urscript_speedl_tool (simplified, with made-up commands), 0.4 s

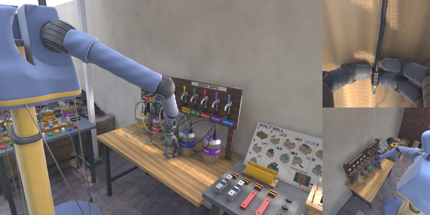R 103 840 1367, 15 98 -10, 72 -4 69, 13, tips 0 -19 158, 15 17 159, -15 16 160. Base. Camera 845, 1 31 95, 100 -2 0

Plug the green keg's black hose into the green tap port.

speedl(in_tool([0.000, 0.000, 0.001, 0.00, 0.00, 0.00]), a=5)
rq_move(236)
set_thumb([0.000, -0.008, 0.000])
set_index([0.000, -0.012, 0.001])
set_middle([0.000, 0.006, -0.002])
set_base([0.000, 0.000, 0.000])
